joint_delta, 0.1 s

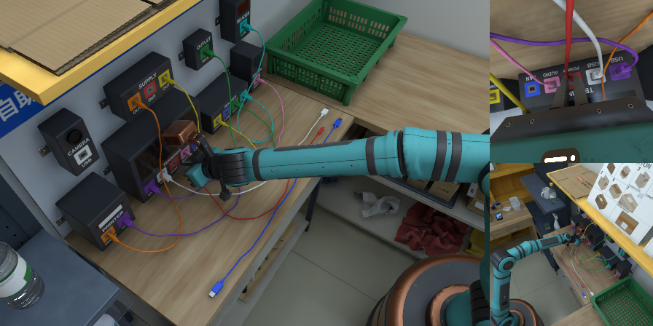R joints -8 19 97 -52 18 60, 982 73 55, 80 -13 -59, 16 99 0, 11. Camera 551 615 906, 26 -57 -78, -91 -42 0

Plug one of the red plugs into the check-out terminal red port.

R502506491507500492489
